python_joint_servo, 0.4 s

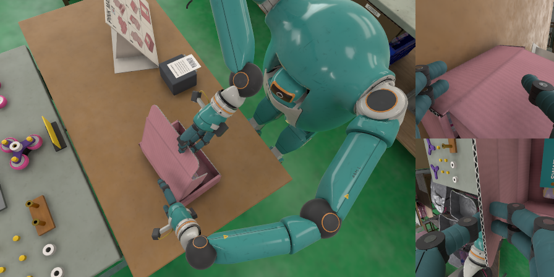R joints 153 34 -112 102 -95 59 100, 547 51 1077, 69 2 -73, -73 -3 -69, 0, tips 0 -4 144, 12 12 145, -12 13 146. L joints 82 45 -49 55 -59 71 -82, 641 93 907, 3 -80 -60, -11 -60 80, 82, tips 0 50 145, 12 -49 146, -12 -49 147. Torso joints 432. Base. Camera 650 272 1678, -26 -32 -91, -85 53 5
right.servo_j([2.673, 0.590, -1.963, 1.779, -1.667, 1.028, 1.751])
right.gripper.move(0.000)
right.move_thumb(0.000, -0.004, 0.144)
right.move_index(0.012, 0.012, 0.145)
right.move_middle(-0.012, 0.013, 0.146)
left.servo_j([1.434, 0.789, -0.854, 0.955, -1.038, 1.241, -1.424])
left.gripper.move(0.082)
left.move_thumb(0.000, 0.050, 0.145)
left.move_index(0.012, -0.049, 0.146)
left.move_middle(-0.012, -0.049, 0.147)
torso.move(0.432)
base.move(0.000, 0.000, 0.000)

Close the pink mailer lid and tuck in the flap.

right.servo_j([2.622, 0.538, -1.989, 1.896, -1.966, 1.093, 2.043])
right.move_thumb(0.000, 0.013, 0.135)
right.move_index(0.012, 0.003, 0.142)
right.move_middle(-0.012, 0.002, 0.142)
left.servo_j([1.439, 0.782, -0.855, 0.940, -1.038, 1.246, -1.430])
left.move_middle(-0.012, -0.048, 0.147)
